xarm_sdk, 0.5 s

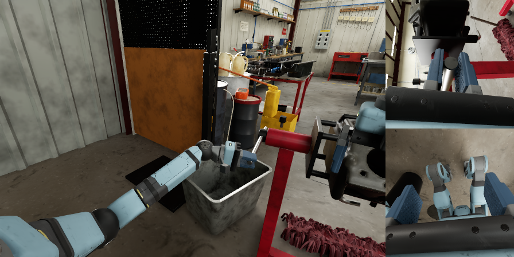R 507 -4 1036, 1 0 -100, 0 -100 0, 94. L 722 273 834, 47 -87 -12, 2 15 -99, 20. Camera 133 58 1222, 70 58 -41, 64 -77 0
right.set_servo_cartesian([507.1, -3.9, 1035.7, -179.9, -0.3, 0.0])
right.set_gripper_position(850)
left.set_servo_cartesian([722.2, 273.3, 834.4, -97.2, 4.9, -152.4])
left.set_gripper_position(181)

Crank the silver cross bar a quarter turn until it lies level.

right.set_servo_cartesian([511.3, -3.3, 1033.1, -180.0, 0.0, 0.0])
left.set_servo_cartesian([721.7, 272.4, 834.7, -97.2, 4.9, -152.4])
left.set_gripper_position(581)
